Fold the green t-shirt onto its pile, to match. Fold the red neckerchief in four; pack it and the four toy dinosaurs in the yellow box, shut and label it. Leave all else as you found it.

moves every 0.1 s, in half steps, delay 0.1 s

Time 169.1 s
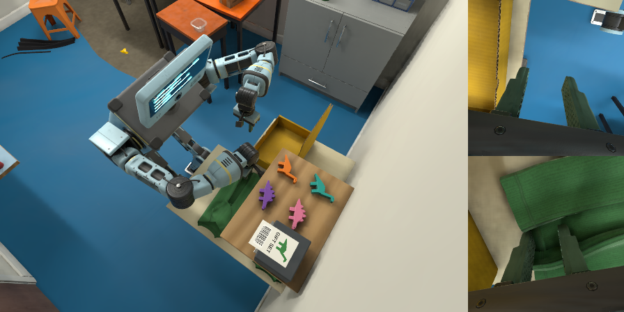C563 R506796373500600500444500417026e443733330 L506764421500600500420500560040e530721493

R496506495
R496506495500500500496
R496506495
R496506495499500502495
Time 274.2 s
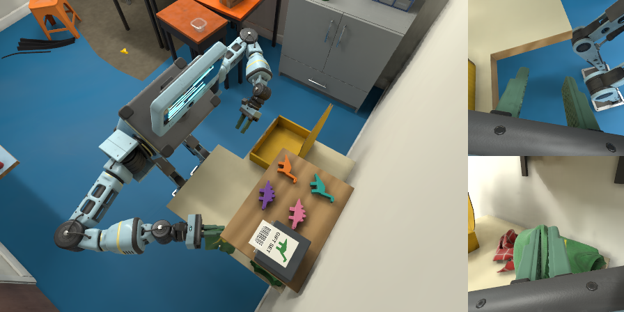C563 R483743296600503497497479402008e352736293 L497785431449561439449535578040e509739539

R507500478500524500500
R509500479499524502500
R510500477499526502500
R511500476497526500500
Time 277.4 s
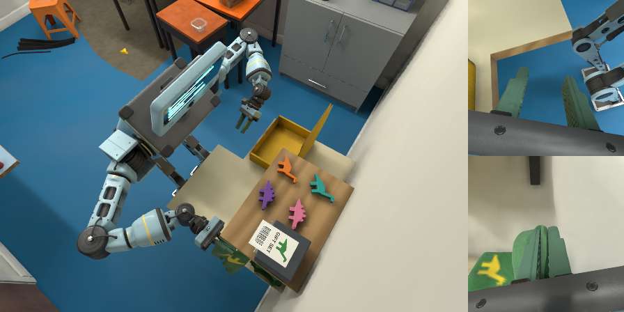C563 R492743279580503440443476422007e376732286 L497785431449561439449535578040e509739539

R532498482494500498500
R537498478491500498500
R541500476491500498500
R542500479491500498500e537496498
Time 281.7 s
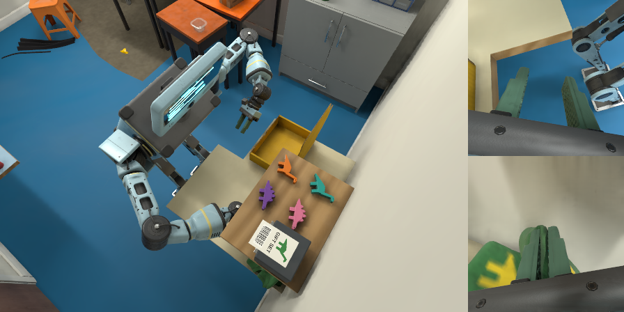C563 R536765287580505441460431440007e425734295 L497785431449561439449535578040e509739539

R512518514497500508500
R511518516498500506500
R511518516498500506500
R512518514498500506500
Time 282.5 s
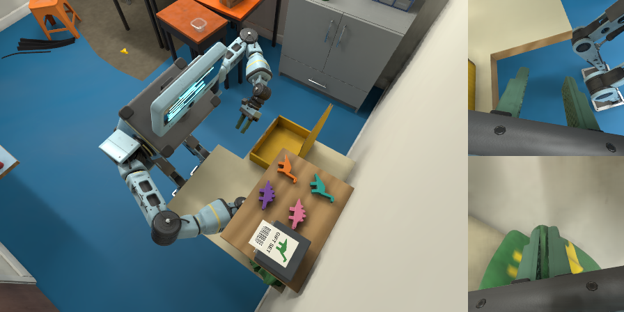C563 R541773293580510441468425443007e433736300 L497785431449561439449535578040e509739539

R510518513498500506500
R512518514498500506500
R509516512498500506500
R505510509
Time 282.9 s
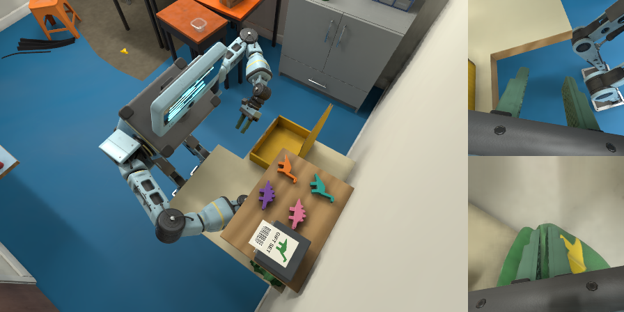C563 R543777296579513441471423444007e436737302 L497785431449561439449535578040e509739539

R504506505
hold
hold
hold
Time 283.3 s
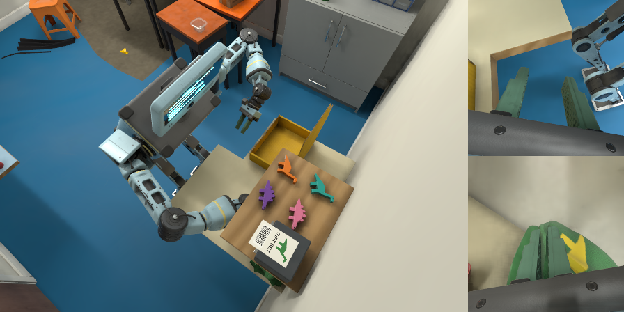C563 R544778297579514441472422444007e437737302 L497785431449561439449535578040e509739539

hold
R500498500
R500496500500500500506
R500496500
R500496500500500500508
R500496500
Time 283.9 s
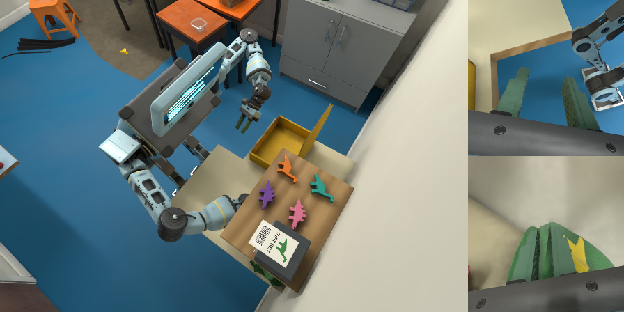C563 R544778297579514441472422444022e437737302 L497785431449561439449535578040e509739539

R502496501500500500507
R502496504
R505494509
R511492516
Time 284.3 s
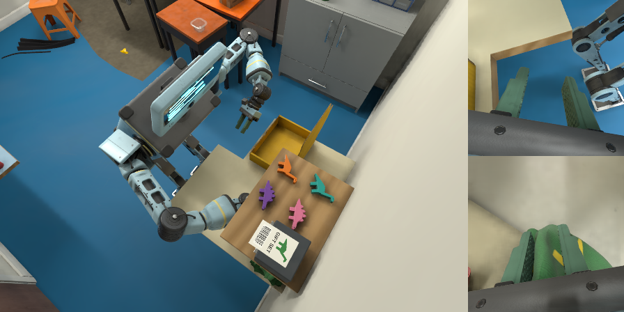C563 R545776298579514441472422444029e437736303 L497785431449561439449535578040e509739539

R514492521
R518492526
R518492526500500500503
R516492522
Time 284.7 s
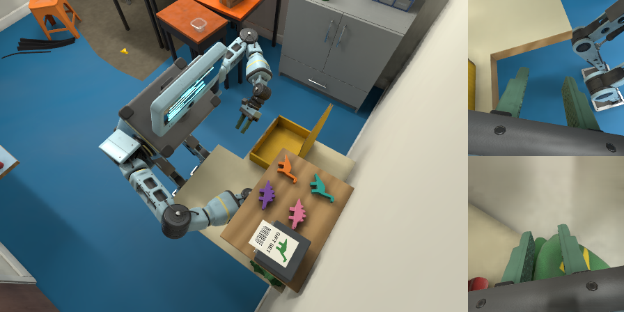C563 R548775303579514441472422444029e441736306 L497785431449561439449535578040e509739539

R508490516506500499507
R499486512514502498500
R490482510521504496505
R484480511526506495500
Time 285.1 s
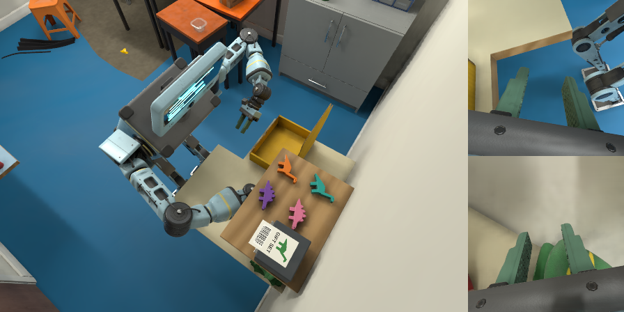C563 R548772306579518441470428438041e441735306 L497785431449561439449535578040e509739539

R479480511531506493505
R477478513531506493500
R477480513529506495505e486488489
R480484510528508494500e487490490
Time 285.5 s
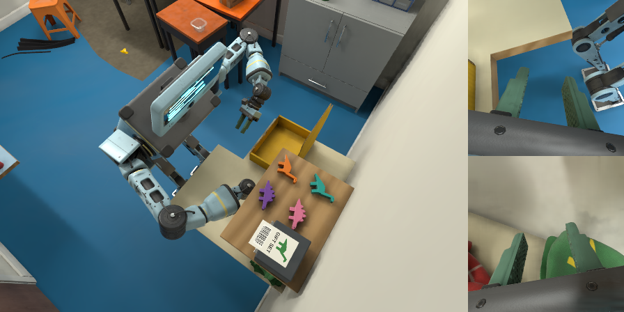C563 R543767309577528443463445425051e437733303 L497785431449561439449535578040e509739539

R480488502529508492509e487498490
R480490497529510492500e480498487
R474492488526512492508
R469494478526512492500
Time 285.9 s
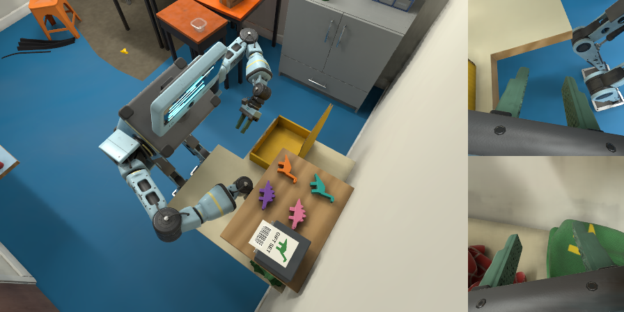C563 R539765308575535443454465418068e433732300 L497785431449561439449535578040e509738539

R465496470527510491509
R461494465527510491500
R458496457527512491508
R456496453526512492500
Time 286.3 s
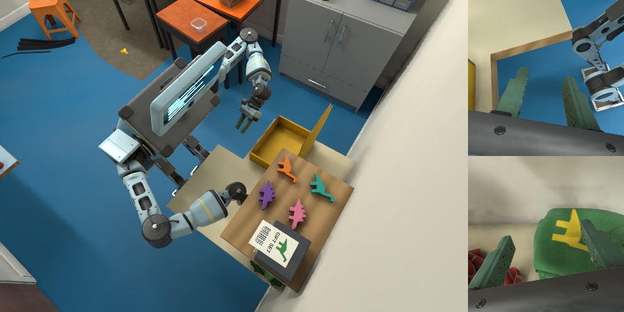C563 R530764301572542445446486417085e423734294 L497785431449561439449535578040e509739539

R459498455525510494505
R468500463519508495500
R481500475511504496500
R495500491504502498500
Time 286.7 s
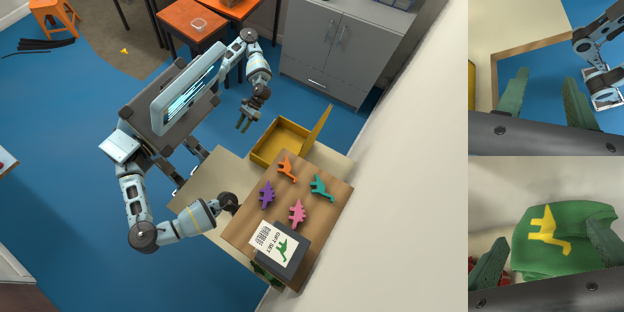C563 R523764293571547447441500419090e414735290 L497785431449561439449535578040e509739539

hold
R500500500
hold
R500500497500504500496
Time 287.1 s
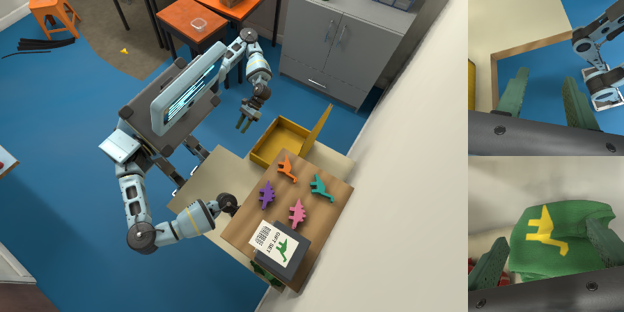C563 R523764292571547447440500420090e414735290 L497785431449561439449535578040e509739539

R498500496502510501500
R496502492502516501492
R494504488502524501500
R494506485502530501492
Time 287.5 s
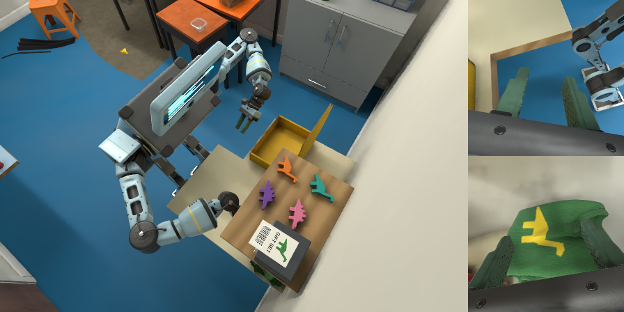C563 R522764291564548440431500428079e417735292 L497785431449561439449535578040e509739539

R494504485502532501500
R494504485502532501493e539496518
R494506485502532501500e537494518
R494506485500532503492
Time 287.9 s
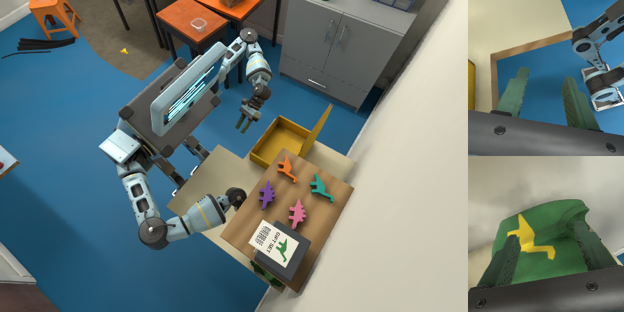C563 R521765287547549427416501446063e425735295 L497785431449561439449535578040e509739539

R497504485500530503500
R495506486502530501493
R497506488506530499500
R500508487508530499495
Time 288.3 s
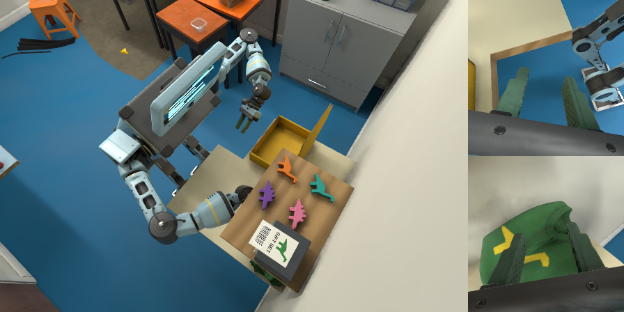C563 R520766284529551419406501467048e433735300 L497785431449561439449535578040e509739539

R501508486511528496500
R503508487512526494494
R504508488515526494500
R505508486515528494495
